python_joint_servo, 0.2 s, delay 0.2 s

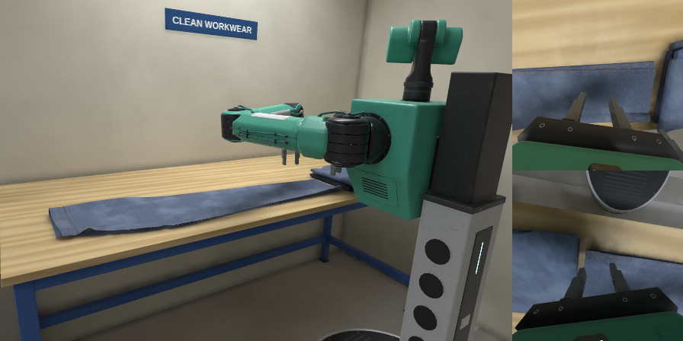R joints 75 41 -73 129 81 -101 66, 440 -140 891, 7 0 -100, -32 95 -2, 45. L joints 89 14 -86 87 -88 96 54, 583 -17 910, -7 1 -100, -31 -95 1, 45. Torso joints 543. Base. Camera -522 945 1248, 79 -56 -25, -57 -82 5
right.servo_j([1.303, 0.720, -1.283, 2.253, 1.407, -1.771, 1.153])
right.gripper.move(0.045)
left.servo_j([1.546, 0.245, -1.493, 1.511, -1.538, 1.670, 0.949])
left.gripper.move(0.045)
torso.move(0.543)
base.move(0.000, 0.000, 0.000)

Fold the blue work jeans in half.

right.servo_j([1.279, 0.729, -1.280, 2.240, 1.374, -1.761, 1.290])
left.servo_j([1.528, 0.089, -1.512, 1.367, -1.560, 1.643, 1.124])
